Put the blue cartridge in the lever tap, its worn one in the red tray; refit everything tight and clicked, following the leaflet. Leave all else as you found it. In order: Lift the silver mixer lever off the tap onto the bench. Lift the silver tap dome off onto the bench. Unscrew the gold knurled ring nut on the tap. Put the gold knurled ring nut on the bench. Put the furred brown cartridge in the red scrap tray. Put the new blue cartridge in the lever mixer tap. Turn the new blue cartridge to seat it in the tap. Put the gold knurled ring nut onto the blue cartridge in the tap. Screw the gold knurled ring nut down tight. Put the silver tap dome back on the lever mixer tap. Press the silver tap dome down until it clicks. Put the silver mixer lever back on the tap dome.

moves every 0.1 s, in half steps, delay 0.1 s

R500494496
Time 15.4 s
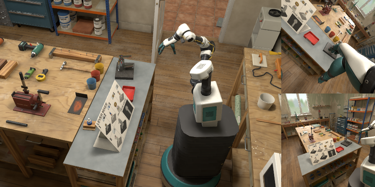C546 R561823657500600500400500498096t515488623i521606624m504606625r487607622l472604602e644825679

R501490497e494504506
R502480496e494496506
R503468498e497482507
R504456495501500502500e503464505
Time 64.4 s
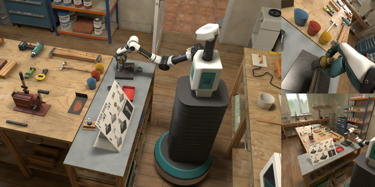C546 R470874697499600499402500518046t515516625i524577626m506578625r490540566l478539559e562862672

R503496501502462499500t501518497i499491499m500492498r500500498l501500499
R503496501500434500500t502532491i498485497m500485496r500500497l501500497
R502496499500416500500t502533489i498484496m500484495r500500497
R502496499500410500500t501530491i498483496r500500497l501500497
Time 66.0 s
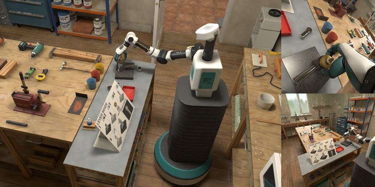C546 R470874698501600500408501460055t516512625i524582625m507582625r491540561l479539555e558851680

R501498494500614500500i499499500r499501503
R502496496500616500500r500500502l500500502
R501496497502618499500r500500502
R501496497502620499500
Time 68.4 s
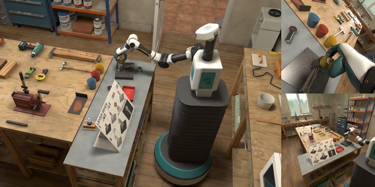C546 R470874697500600501402501479043t515517624i523576625m506575625r490541558l479540553e561858676

R503496498497412499500t500514498i500492499m500493498r499501499l500501499
R503496498497420499500t500518497i499490499m500491498
R503496498497434499500r500502499l500501499
R503496498500448500500m500492498
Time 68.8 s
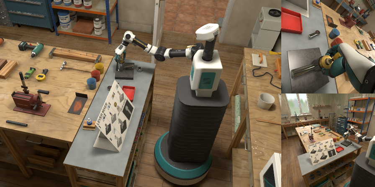C546 R470874697500600500432500427042t515517624i524575626m506575625r490542556l478541551e553844680

R505496497500470500500t499516497i499492498m500493498
Rt499514497
Rt499513498i499493499m500494499
Rt500514498m501493498
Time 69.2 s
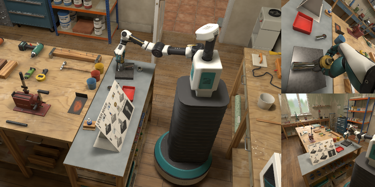C546 R470874697500600499446500416043t514517624i524575625m506575625r490543556l478542551e547833679

Rt500516497i499492499
Rm500492498
hold
Rt501515498
R505496497
hold
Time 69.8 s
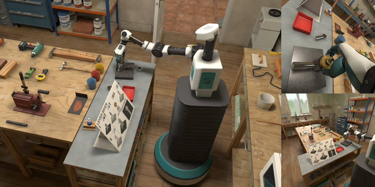C546 R470874697500600500446500416043t514518624i524576625m506575625r490543556l478542551e547833679

hold
R503496498500516500500t501511498i499494499m500494498
R503496498500534500500t500504500i500498500m500498500
R506496498500556500500t500499500i500501500m500501500
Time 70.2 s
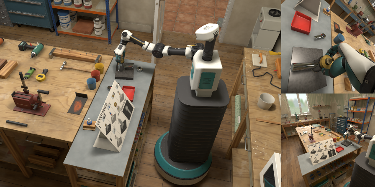C546 R470874697500600500441500420043t514517624i524576625m506575625r490543556l478542551e548835679

R503496498500572500500t500497500i500503500m500503500
R503496498500584500500t501495500i500505500m500504500
R502496496500596500500i500505500m500504500r500499502l500499501
R502498496502606499500i500502500r500498506l501498505
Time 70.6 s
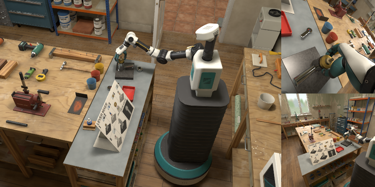C546 R470874698500600500409500459052t514513625i524580626m506580626r490543556l478542551e558851680

R501498494502614499500t501500500r500498504l500499504
R500496496502616499500r500497504l500499503
R501496497500620500500r500498504l501498503
R501496497502620499500
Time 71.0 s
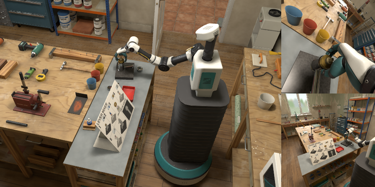C546 R470874698500600499407501537054t515512625i524581626m506582626r490540562l478540555e561862670

R502496496503618498500l501499502
R501496494503618498500r500501501l500500501
R502496496503610498500r500501501
R502496496502602499500r500501501l500501501
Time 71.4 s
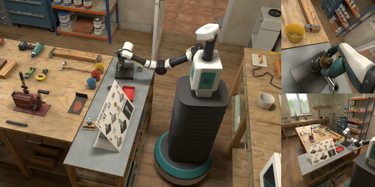C546 R470874698499600499464501593054t515512625i524581626m506582626r491540565l479538558e552858655

R502496496502586499500t500505500i500495500m500495500r500500501l500501502
R502494496502564499500l500501501
Rt500505500i500495500m500494500
R503496498500492500500t500500499i500499500m500499500
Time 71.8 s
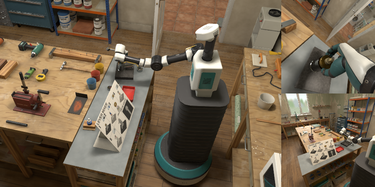C546 R470874697500600500517500598047t515516625i524577626m506577626r491540566l479539560e543843651

R503496498499456498500t501514498i499493499m500493498r499501499l500500499
R503496498499428498500t502528493i498486497m500487495r500500497l500500497
R502496499500410500500t502535490i498482496m499484495r500500497l501500497
R502496499499396503500t502531491i499484496m500486495r500500497
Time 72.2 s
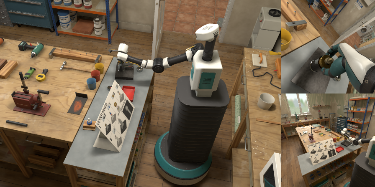C546 R470874697501600500483501599042t516518624i523576625m506575625r490540564l479539557e546850651

R502496499499386503500t501529492i499483496m500486496r500500497l501501498
R502496499500382500500t501525494i499486497m500488497r500500497l500500498
R501496497500382500500t500521495i499488498m500490497r500500497l500500498
R502496496500380500500t500517497i499490499m500492498r500500497l500500498
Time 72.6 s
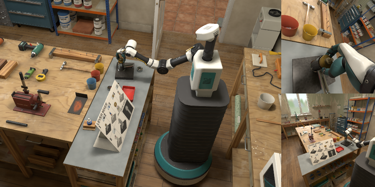C546 R470874698501600500418501558042t515518624i524576625m506575625r490540560l479540555e557862660

R502496496498380501500t500514498i499492499m500493499l500501498
R502496496498384501500t500512498i499493499m500494499r500501498l500501498
R502496496497386499500t501510499m500494499
R505496497497398499500r499501499l500501499
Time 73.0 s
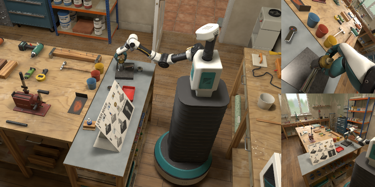C546 R470874698500600501402500479043t514518624i524576625m506576625r491541557l479541552e561858676

R505496497497410499500t501513498i499492499r499501499l500501499
R505498497498420501500t501515497m500493498r500502499
R505496497497434499500i499491498
R505496497499450498500t501512498i500493499m500494499r500501500
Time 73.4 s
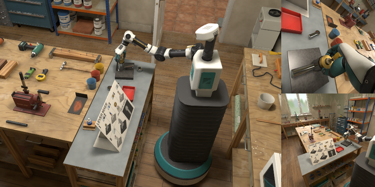C546 R470874698500600500432500427043t514518624i524576625m506576625r490542556l478542551e553844681

R505496497500484500500t500504500i500497500m500498500r499500500
R505496497500520500500t500499500i500501500m500501500r500499500
R506496498500554500500t500497500i500503500m500503500r500499500
R505496497500574500500t501496500i500505500m500505500
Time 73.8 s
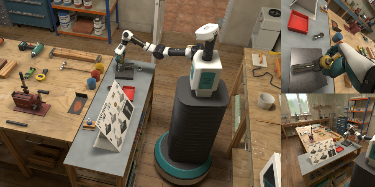C546 R470874698500600500435500424046t513516624i524577626m506577626r490542556l478542551e550839680

R503498498500586500500t501496500i500505500m500504500r500498503l500499501
R502498496500596500500i500503500r500499506l501498505
R501498494502608499500r500500505l500499504
R501496494502616499500i500499500r500500503l500499503
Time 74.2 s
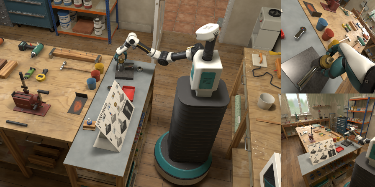C546 R470874698500600500403500477055t515512624i524582626m506582626r490540561l479540554e560855679

R501496497502618499500r500500502l500500502
R501496497502620499500r500500502
R501496497502620499500r500500502l500500502
R501496497502618499500r500500502
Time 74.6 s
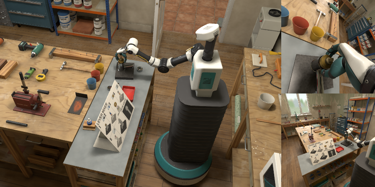C546 R470874697500600499417501555055t515512624i524581626m506582626r490540563l478540557e559862665

R502496496503618498500r500500502l500500502
R502496496503610498500
R502494496503602498500l501500501
R503494498502586499500t500505500i500495500m500495500l501499501
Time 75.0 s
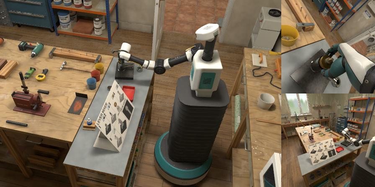C546 R470874697500600499481501598054t515512624i524581626m506582626r490540566l478540559e549855653

R503494498502564499500
Rt500505500i500495500m500495500
R503494498500494500500t500504500i500496500m500496500
R502496496500458500500t501513498i499493499m500494498r500500499l500500499
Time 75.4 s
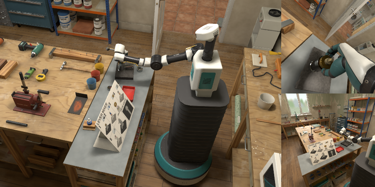C546 R470874698500600500517500598046t514516624i524576626m506576626r490540566l479539560e542842651

R503496498500428500500t502526494i498487497m500488496r500500497l500500497
R502496499500408500500t503533491i498482496m500485495l501500497
R502496499500394500500t502528493i499484497m500487496r500500497l501501497
R502496499500386500500t502527493r500500497l501501497
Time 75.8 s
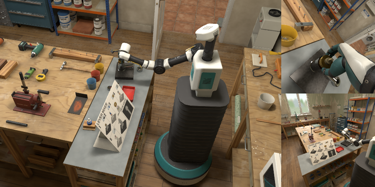C546 R470874698500600500466500594042t515518624i524576625m506574625r490540563l479539557e549854653

R502496496498382501500t501523495i499487498m500489497r500500497
R502496496498380501500t500519496i498489498m500491498r500500497l500500498
R502496496498380501500t500515497i498491498m500493498r500500497l500500498
R502496496500382500500t500512498i499492499m500494499l500500498
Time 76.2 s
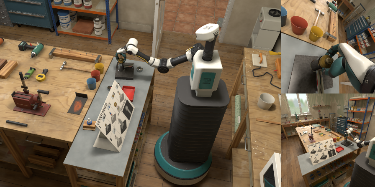C546 R470874698501600500408500539042t515518624i524576626m506575625r491540559l479540554e559862664

R502496496498384501500t500510499i499493499r499501498l500501498
R502496496497386499500t501511499i499491499
R505496497497396499500t501512498r500501499l500501499
R505496497497410499500r500501499l500501499
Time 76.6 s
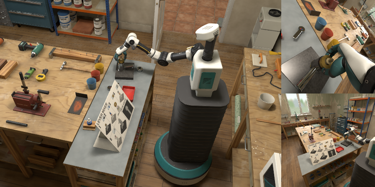C546 R470874698500600501408501461043t514517625i524576626m506575625r490541557l479541552e560855678

R505498497497420499500r500502499
R505496497497434499500
R505496497500450500500t501514498
R505496497500470500500
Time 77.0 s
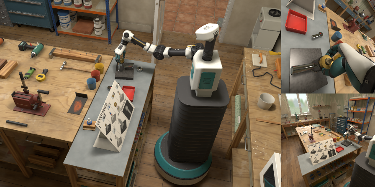C546 R470874698500600500439500421043t514517624i524576626m506575625r490543556l478542551e551840680

hold
hold
hold
R505496497500516500500t501508499i500495499m500496499
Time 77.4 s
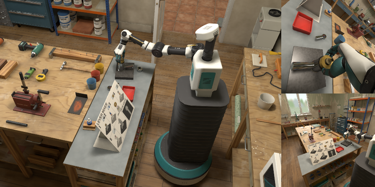C546 R470874698500600500446500416043t514518624i524576626m506575625r490543556l478542551e547833679

R505496497500534500500t500501500i500499500m500499500
R506496498500556500500t500498500i500502500m500502500
R503496498500572500500t501496500i500504500m500504500
R503496498500584500500t502495500i500505500m500506500r500499502l500499501
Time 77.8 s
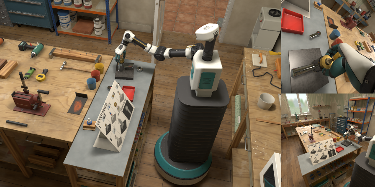C546 R470874697501600500425500434047t513516624i524577626m506577626r490543556l478542551e553843681

R501496497500596500500r500500504l500499504
R502498496500608500500t501499500m500502500r500499503l501498504
R501498494502614499500r500498507l500500504
R501496497502618499500l500500502
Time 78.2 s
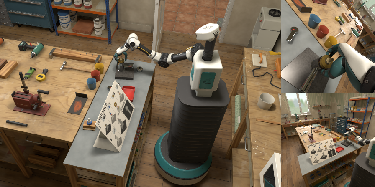C546 R470874698500600499400500497055t515512624i524581626m506582626r490542560l478540555e561858677

R500496496503618501500r500499505l500500502
R501496497502618499500l500500502
R502496496502620499500
R501494497503620498500l500500502
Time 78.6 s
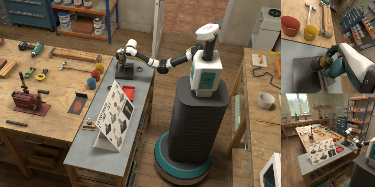C546 R470874698500600498430501571054t515512624i524582626m506582626r490540566l478540557e557862661

R502496496503610498500l501499502
R501494497503600498500
R502496496501586497500t500505500i500495500m500495500
R502494496502564499500
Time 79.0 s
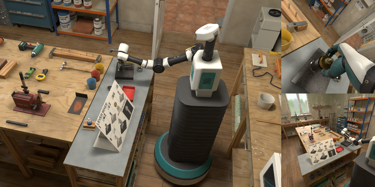C546 R470874698500600500498500600054t515512624i524581626m506582626r490540566l479539560e547851652

Rt500505500i500495500m500494500
R503494498500494500500t500499500i500496500m500496500
R503496498500458500500t501510499i499495499m500495499r500500499l500500499
R503496498498428501500t502524495i499489498m500490497r500500497l500500497
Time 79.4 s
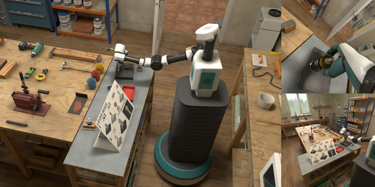C546 R470874698500600500511500599046t515515624i524576626m506576626r490540566l479539560e542843651

R502496496500408500500t503535490i498484496m500485494
R502496499500394500500t502530492i498485497m500486495r500500497l501500497
R502496499500388500500t501528493i498484497m500486496r500500497
R502496499498382501500t501524495i499487498m500488497r500500497l501501498
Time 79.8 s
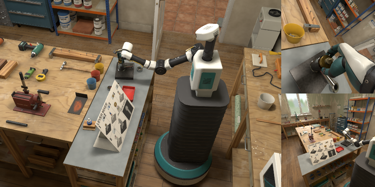C546 R470874697500600500449501586042t515518624i524575625m506575625r490540562l479539556e551857654

R502496499498380501500t500520496i499489498m500490498r500500497l500501498
R503496498500380500500t500516497i499491499m500492498r500500497l500500498
R502496496500380500500t500512498i499493499m500494499l500500498
R502498496498382501500t500509499i499494499m501495499r500501498l500501498
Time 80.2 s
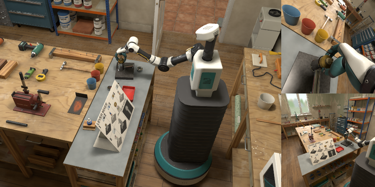C546 R470874698501600501402501519042t515518624i524576626m506575625r491540559l479540553e560862669

R503498498497388499500t500508499i499494499
R503496498497400499500t500509499l500501499
R503496498497412499500t500512498i499493499m500494498r499501499l500501499
R503498498497420499500t500514498m500493498
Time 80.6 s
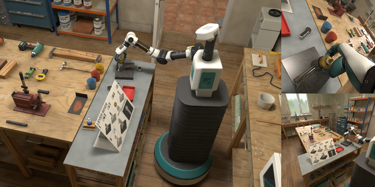C546 R470874698500600501415501447043t514517625i524575625m506575626r491541557l478541552e558852680

R505496497498434501500i499493499r500501499
R505496497498450501500t500512498i499494499m500494499
R503496498500484500500t500504500i500498500m500498500
R503496498500520500500t500499500i500501500m500501500
